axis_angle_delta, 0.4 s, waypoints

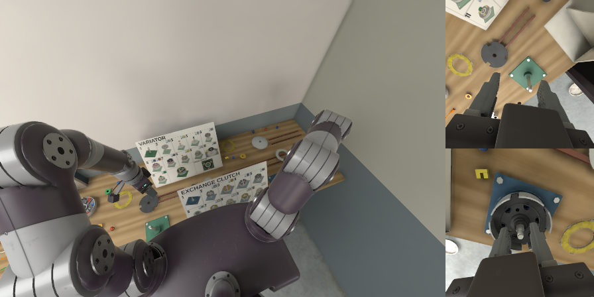R 237 -490 935, 0 0 -100, 49 -87 0, 33. L 339 188 1116, -1 -1 -100, -83 -56 1, 61. Base. Camera 9 -27 1755, 54 -19 -82, -34 -94 0

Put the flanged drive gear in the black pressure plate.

right position: 0.0 0.0 1.6; rotation: 0.88 0.46 -0.11 0.2
left position: -4.3 12.7 -6.6; rotation: 0.03 -0.03 1.00 8.7
base: 0.0 0.0 0.0
